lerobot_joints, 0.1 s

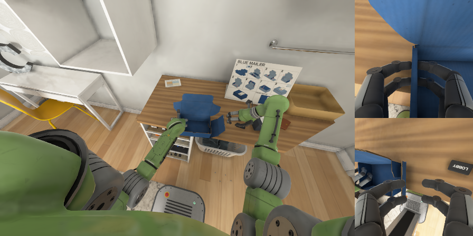R joints 13 -4 84 25 66 -121 115, 581 -237 121, 19 41 -89, 17 -91 -39, 30, tips 18 -23 130, 18 23 130, -18 23 131, -18 -22 130. L joints -16 -37 75 56 -1 -64 137, 571 92 31, 67 9 -74, 13 -99 0, 4, tips 19 11 130, 18 -10 130, -18 -10 130, -18 11 130. Torso joints 707. Base. Camera 104 -32 729, 57 17 -80, 24 -97 -3
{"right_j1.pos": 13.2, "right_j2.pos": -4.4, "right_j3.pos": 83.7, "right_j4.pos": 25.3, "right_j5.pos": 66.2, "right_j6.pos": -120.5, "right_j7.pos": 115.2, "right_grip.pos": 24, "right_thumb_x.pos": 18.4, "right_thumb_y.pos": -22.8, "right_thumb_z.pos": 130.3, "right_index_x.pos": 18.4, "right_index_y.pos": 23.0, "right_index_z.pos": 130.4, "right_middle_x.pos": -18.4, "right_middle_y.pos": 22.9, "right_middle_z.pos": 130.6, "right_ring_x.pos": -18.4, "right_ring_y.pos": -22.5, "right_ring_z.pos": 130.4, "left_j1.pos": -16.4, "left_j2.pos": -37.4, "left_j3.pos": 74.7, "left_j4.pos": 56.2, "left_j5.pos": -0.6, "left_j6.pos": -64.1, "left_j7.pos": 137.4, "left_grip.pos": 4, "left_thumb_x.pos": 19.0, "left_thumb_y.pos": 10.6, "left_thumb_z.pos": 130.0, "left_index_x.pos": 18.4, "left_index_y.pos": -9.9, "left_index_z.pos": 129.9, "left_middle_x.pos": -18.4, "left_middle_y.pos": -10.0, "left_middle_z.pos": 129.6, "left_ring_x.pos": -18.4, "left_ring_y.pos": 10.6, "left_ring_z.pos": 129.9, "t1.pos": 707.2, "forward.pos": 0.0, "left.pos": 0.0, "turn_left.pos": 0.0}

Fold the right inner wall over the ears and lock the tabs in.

{"right_j1.pos": 14.8, "right_j2.pos": -2.2, "right_j3.pos": 76.6, "right_j4.pos": 24.7, "right_j5.pos": 66.8, "right_j6.pos": -115.0, "right_j7.pos": 108.8, "right_grip.pos": 23, "right_thumb_x.pos": 18.3, "right_thumb_y.pos": -22.8, "right_thumb_z.pos": 130.8, "right_index_x.pos": 18.4, "right_index_y.pos": 22.5, "right_index_z.pos": 130.5, "right_middle_x.pos": -18.4, "right_middle_y.pos": 22.8, "right_middle_z.pos": 130.7, "right_ring_x.pos": -18.4, "right_ring_y.pos": -22.7, "right_ring_z.pos": 130.5, "left_j1.pos": -16.2, "left_j2.pos": -37.8, "left_j3.pos": 74.8, "left_j4.pos": 56.6, "left_j5.pos": -0.5, "left_j6.pos": -64.0, "left_j7.pos": 137.1, "left_grip.pos": 0, "left_thumb_x.pos": 18.9, "left_thumb_y.pos": -0.5, "left_thumb_z.pos": 123.2, "left_index_x.pos": 19.4, "left_index_y.pos": 9.9, "left_index_z.pos": 115.9, "left_middle_x.pos": -18.4, "left_middle_y.pos": 9.5, "left_middle_z.pos": 115.9, "left_ring_x.pos": -18.4, "left_ring_y.pos": -9.8, "left_ring_z.pos": 115.6, "t1.pos": 707.3, "forward.pos": -0.1, "left.pos": -0.2, "turn_left.pos": 0.0}
